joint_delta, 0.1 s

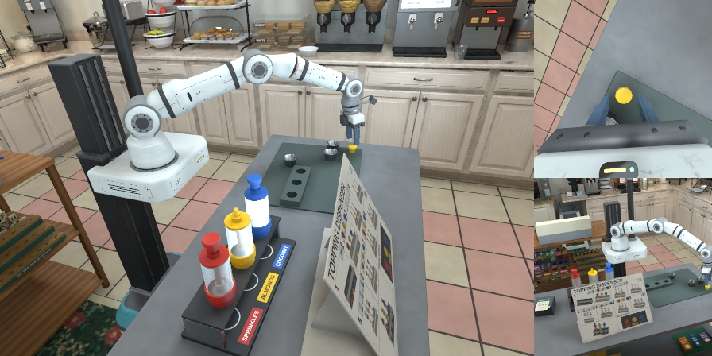R joints -35 69 45 1 58 -1, 687 448 69, 11 9 -99, 58 -81 -1, 50. Torso joints 546. Base. Camera 799 -819 690, -31 78 -54, 94 33 -6

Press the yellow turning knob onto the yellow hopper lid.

R500500500500499500500 B500500500
